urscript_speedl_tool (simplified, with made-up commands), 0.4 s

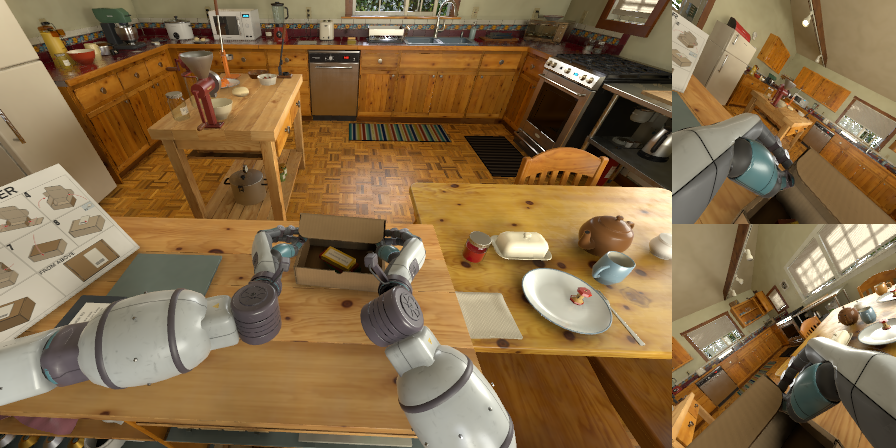R 120 496 509, -34 38 86, 90 -11 41, 2, tips 23 51 152, 30 75 153, 6 72 156. L -98 504 521, 56 36 74, 76 12 -64, 2, tips 24 -48 154, 31 -72 156, 6 -67 153. Base. Head 9 41. Camera 648, 0 66 75, 100 0 0

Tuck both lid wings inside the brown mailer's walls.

right: speedl(in_tool([-0.073, -0.026, -0.003, -0.05, 0.19, -0.10]), a=5)
right: rq_move(255)
right: set_thumb([0.000, 0.000, 0.000])
right: set_index([0.000, 0.000, 0.000])
right: set_middle([0.000, 0.000, 0.000])
left: speedl(in_tool([-0.080, 0.025, 0.005, 0.08, 0.18, 0.11]), a=5)
left: rq_move(255)
left: set_thumb([-0.003, -0.001, -0.002])
left: set_index([0.000, 0.000, 0.000])
left: set_middle([-0.001, -0.004, 0.002])
set_base([0.000, 0.000, 0.000])
set_head([0.00, 0.00])
